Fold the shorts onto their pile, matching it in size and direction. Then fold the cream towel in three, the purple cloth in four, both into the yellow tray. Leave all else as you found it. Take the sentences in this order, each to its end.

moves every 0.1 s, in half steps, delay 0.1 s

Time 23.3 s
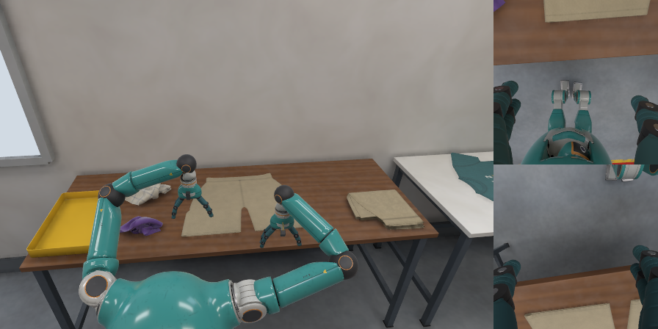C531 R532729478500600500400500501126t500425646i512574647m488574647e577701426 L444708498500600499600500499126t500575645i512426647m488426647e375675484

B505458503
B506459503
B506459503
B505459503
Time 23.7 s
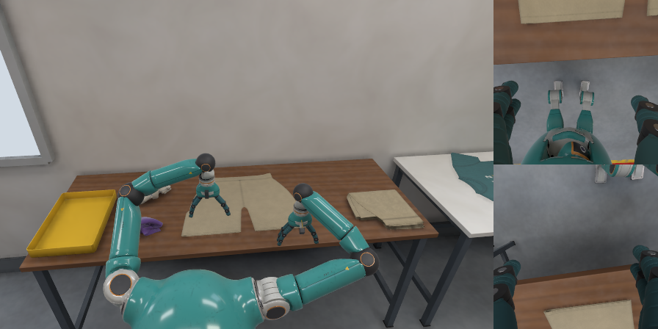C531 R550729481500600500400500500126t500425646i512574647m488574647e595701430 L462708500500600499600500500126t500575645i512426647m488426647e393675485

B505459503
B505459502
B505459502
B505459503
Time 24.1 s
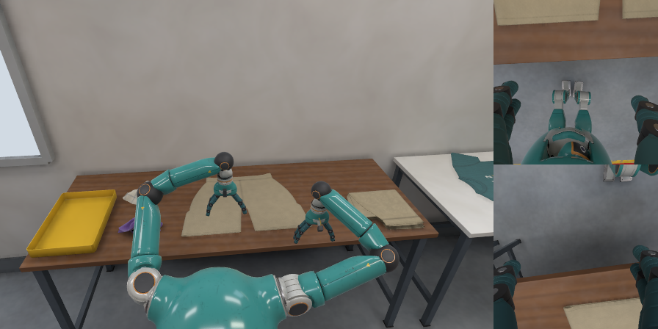C531 R567729484500600500400500499126t500425646i512574647m488574647e612701433 L479708502500600499600500501126t500575645i512426647m488426647e410675487

B506460503
B506461503
B505461503
B505461503
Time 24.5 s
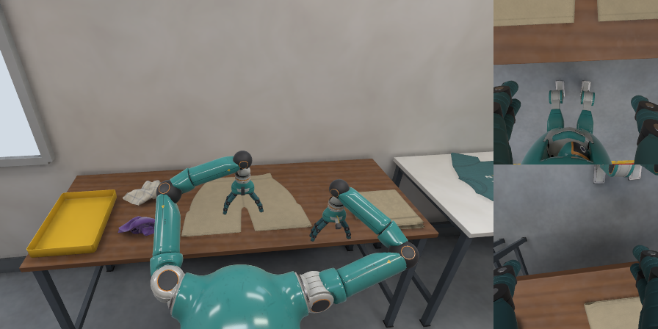C531 R584729487500600500400500498126t500425646i512574647m488574647e630701437 L495708504500600499600500501126t500575645i512426647m488426647e427675489

B505461502
B505462502
B504462503
B504462503
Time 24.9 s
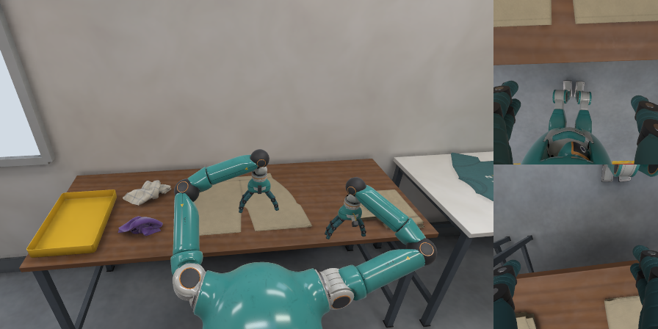C531 R600729490500600500400500498126t500425646i512574647m488574647e646701440 L511708507500600499600500502126t500575645i512426647m488426647e443675491

B505463503
B505464502
B505464502
B505465502
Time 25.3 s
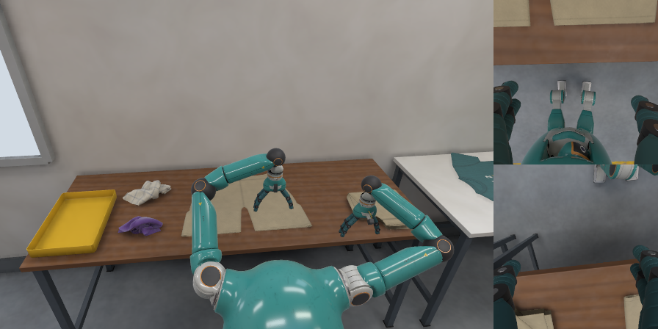C531 R615729493500600500400500497126t500425646i512574647m488574647e662701444 L527708509500600499600500503126t500575645i512426647m488426647e458675493

B504466503
B504466503
B504467502
B504467502
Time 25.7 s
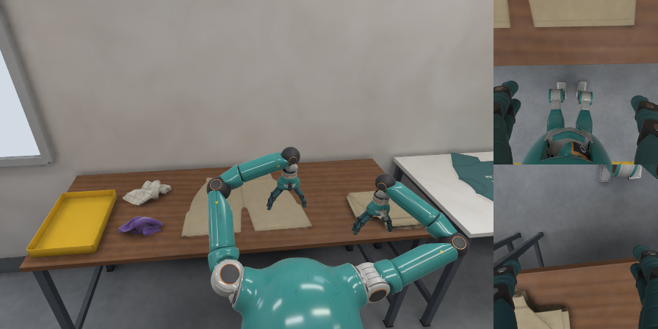C531 R629729496500600500400500496126t500425646i512574647m488574647e677701447 L541708512500600499600500504126t500575645i512426647m488426647e473675495

B504468502
B504469502
B504470502
B504470502
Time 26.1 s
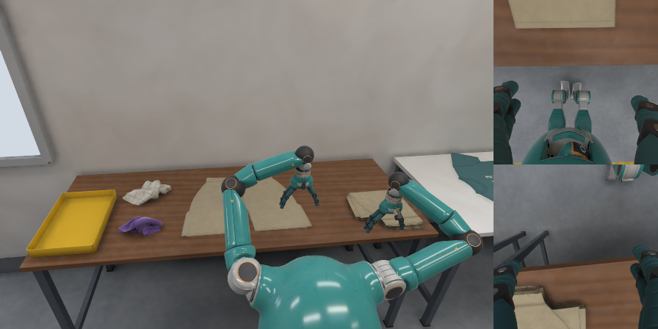C531 R643729499500600500400500495126t500425646i512574647m488574647e690701450 L554708514500600499600500504126t500575645i512426647m488426647e486675497

B504471502
B504472502
B504473502
B503473502
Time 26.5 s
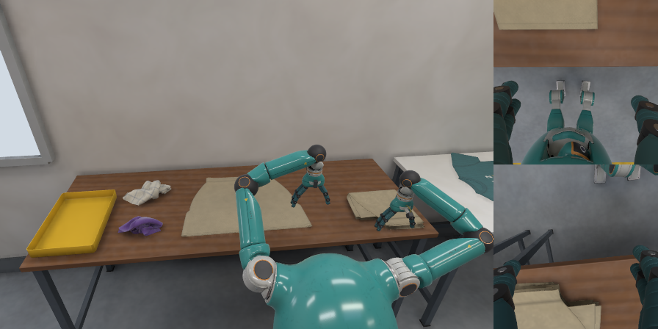C531 R655729502500600500400500495126t500425646i512574647m488574647e703701453 L566708516500600499600500505126t500575645i512426647m488426647e498675498

B503474502
B503475502
B503476501
B503477501
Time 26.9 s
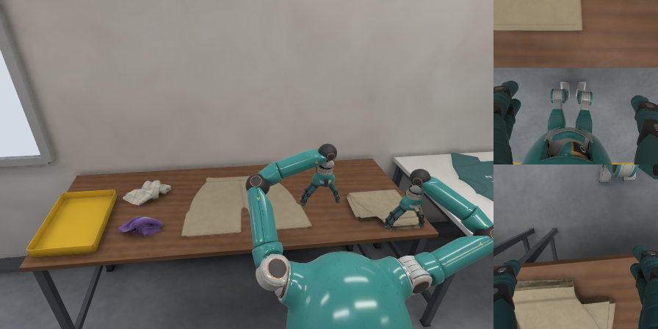C531 R666729504500600500400500494126t500425646i512574647m488574647e714701456 L577708518500600499600500506126t500575645i512426647m488426647e509675500

B503478501
B503479502
B503480502
B502481501
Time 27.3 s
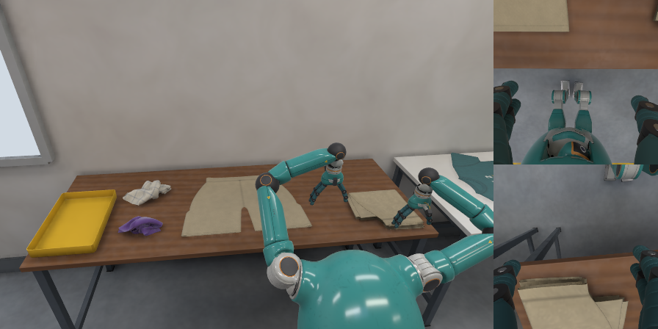C531 R675729507500600500400500494126t500425646i512574647m488574647e723701459 L586708520500600499600500506126t500575645i512426647m488426647e518675501

B502482501
B502483501
B502484501
B502485501
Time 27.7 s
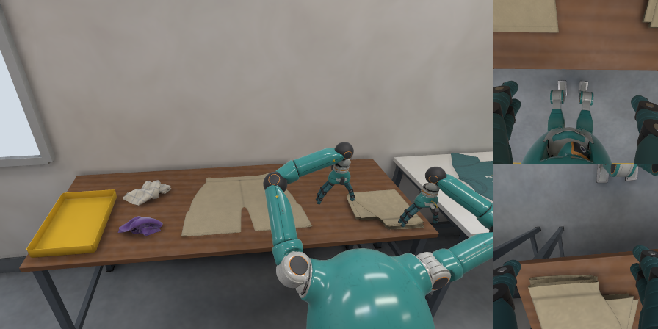C531 R682729508500600500400500493126t500425646i512574647m488574647e731701460 L593708521500600499600500506126t500575645i512426647m488426647e526675503

B502486501
B502487501
B501488501
B501489501
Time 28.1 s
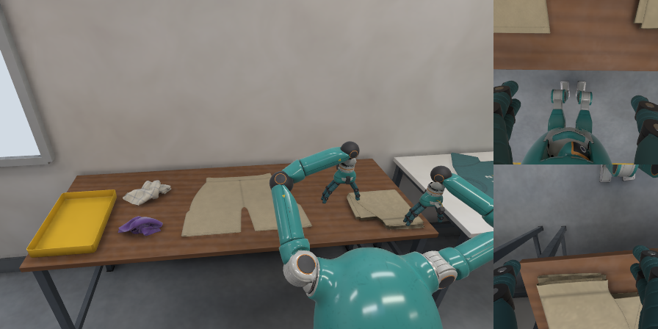C531 R688729510500600500400500493126t500425646i512574647m488574647e737701462 L599708523500600499600500507126t500575645i512426647m488426647e532675504

B501490501
B501491501
B501492500
B501493500
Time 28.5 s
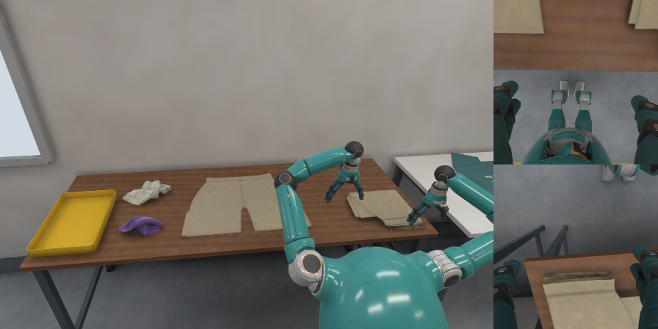C531 R692729511500600500400500493126t500425646i512574647m488574647e741701463 L603708523500600499600500507126t500575645i512426647m488426647e536675504

B501495500
B501496501
B501496500
hold
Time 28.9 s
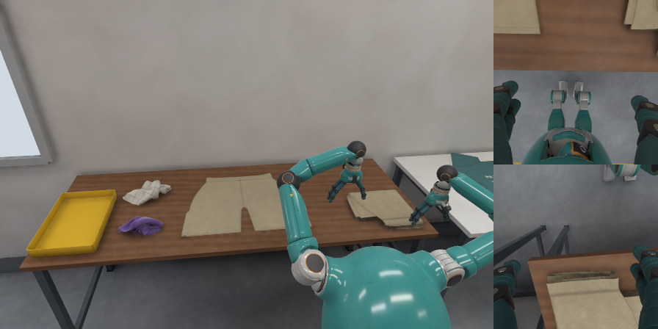C531 R695729511500600500400500493126t500425646i512574647m488574647e743701464 L606708524500600499600500507126t500575645i512426647m488426647e538675505

hold
hold
hold
hold
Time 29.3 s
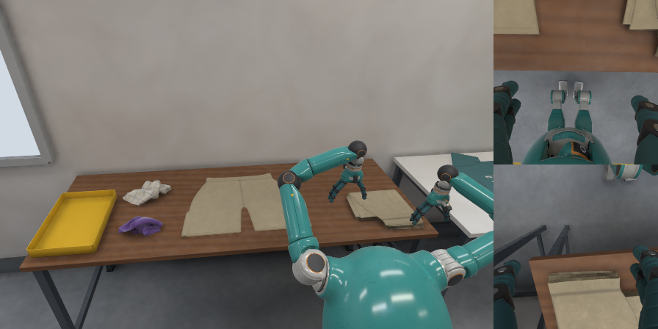C531 R695729512500600500400500493126t500425646i512574647m488574647e744701464 L606708524500600499600500507126t500575645i512426647m488426647e539675505

hold
B501500503
B505499510
B510498521
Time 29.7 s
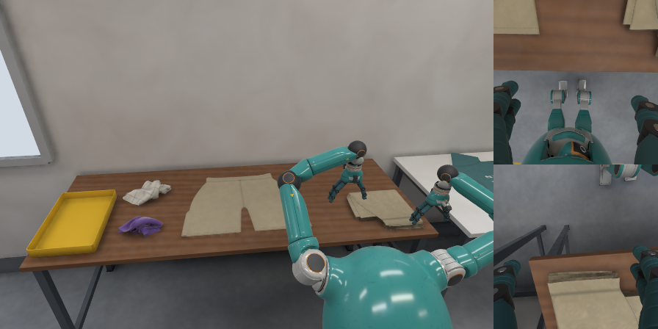C531 R695729512500600500400500493126t500425646i512574647m488574647e744701464 L606708524500600499600500507126t500575645i512426647m488426647e538675505

B515497532
B520497542
B525496552
B529496560
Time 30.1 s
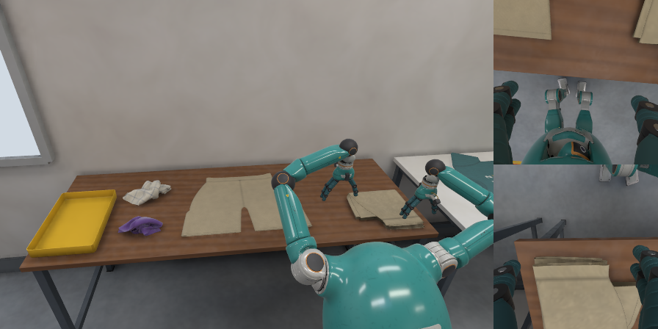C531 R687729525500600500401500484126t500425646i512574647m488574647e739701482 L597708529500600499599500516126t500575645i512426647m488426647e531675504

B532496567
B534496572
B535495576
B537495579
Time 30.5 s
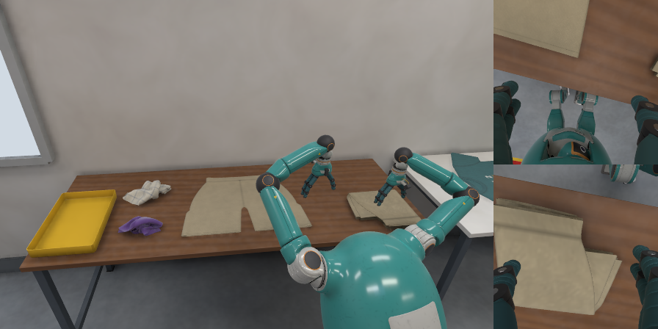C531 R664729552500600499406500465126t500425646i512574647m488574647e724700520 L575708538500600499594500535126t500575645i512426647m488426647e515675500

B538495580
B537495578
B535496574
B533496571
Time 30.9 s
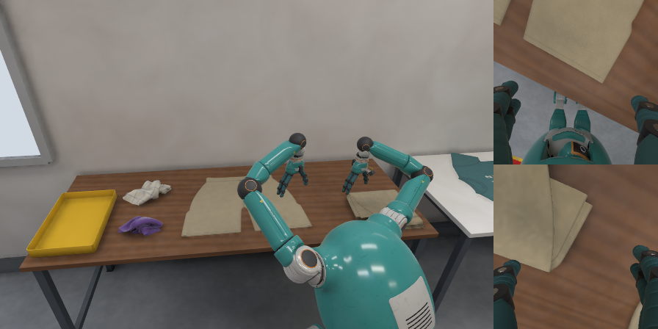C531 R630729577500600499418500443126t500425646i512574647m488574647e696700560 L547708543500600499582500557126t500575645i512426647m488426647e498675492

B530496564
B527496557
B523496549
B518497540
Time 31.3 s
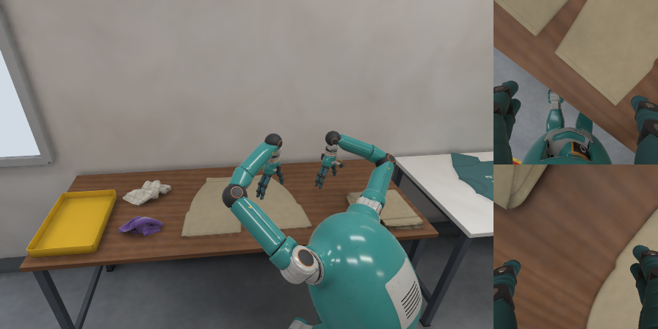C531 R598729591500600499430500428126t500425646i512574647m488574647e666700588 L523708541501600499570500572126t500575645i512426647m488426647e485675481

B514498529
B509499518
hold
hold
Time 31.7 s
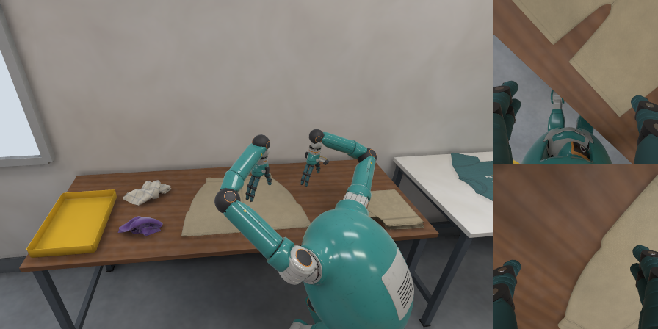C531 R581729595500600499438500422126t500425646i512574647m488574647e649700598 L511708538501600499563500578126t500575645i512426647m488426647e480675475

hold
B500500501
R497502503
R496502507497504500500
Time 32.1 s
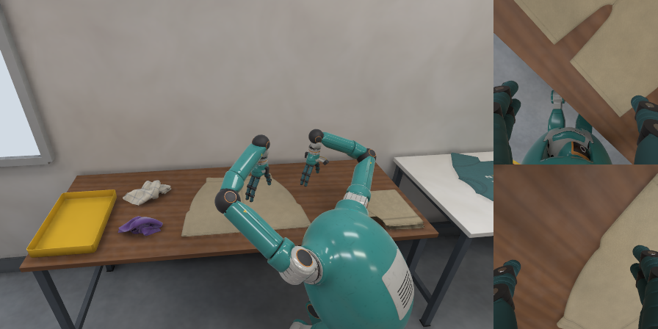C531 R581729595500600500438500422126t500425646i512574647m488574647e649701599 L512708538500600499562500578126t500575645i512426647m488426647e480675475

R495502512494506503500
R492502514493508505500e497514506
R490504520493510505500e493516507
R487506523492510506500e493516507
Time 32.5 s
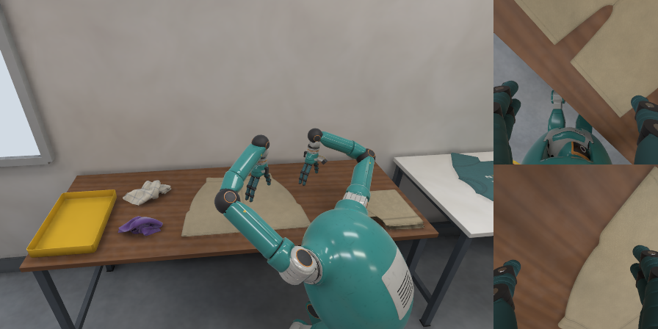C531 R580729597498600496435496424126t500425646i512574647m488574647e649702599 L512708538500600499562500578126t500575645i512426647m488426647e480675475

R483508528490512507500e493518507
R480510531489514506500e492520509
R477514534489514506500e488522510
R475514536488516508500e484524512
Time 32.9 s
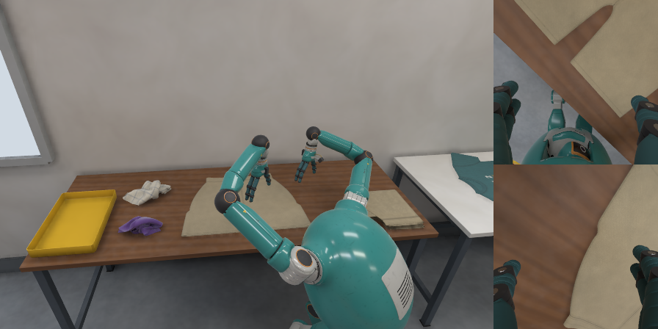C531 R576731603493599489429487431126t500425646i512574647m488574647e647705601 L511708538500600499562500578126t500575645i512426647m488426647e480675475

R470518538486516506500e477524514
R468520538487516505500e474524514
R463524540486516503500e468520514
R461524540486516503500e467516513
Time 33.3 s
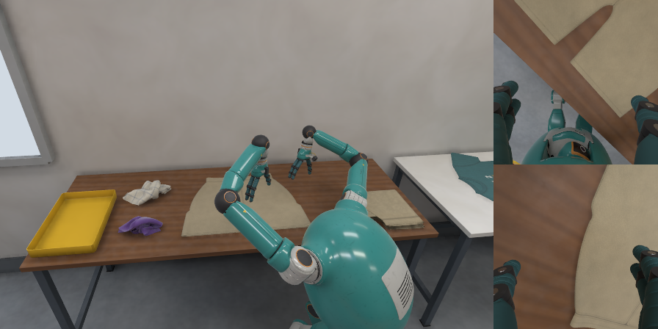C531 R570734611487597480422477442126t500425646i512574647m488574647e642710604 L511708538500600499562500578126t500575645i512426647m488426647e480675475

R456526539487516502500e461516513
R455526537490516499500e457512515
R453526536491516498500e455504513
R450528533493516496500e452502511
